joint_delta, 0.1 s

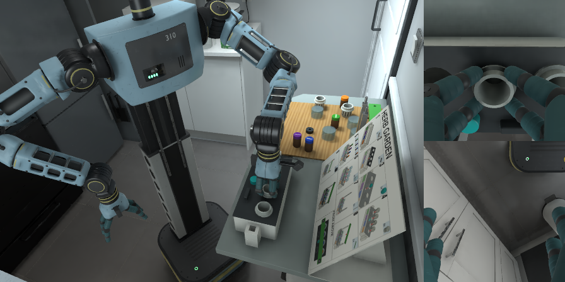R joints -10 84 -50 129 -141 52 149, 212 -320 -6, 0 0 -100, 0 100 0, 112, tips 19 -66 131, 19 66 131, -19 66 131, -19 -66 131. L joints 55 23 -71 84 -122 90 0, 482 75 94, 0 0 -100, 55 -84 0, 20, tips 19 17 131, 19 -19 131, -19 -19 131, -19 19 131. Torso joints 903. Base. Camera 906 -324 761, -68 38 -62, 57 81 -14

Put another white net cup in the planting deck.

Ri500500500m500500500 L497499498497496495500485t499489496i500516494m500516494r500483494
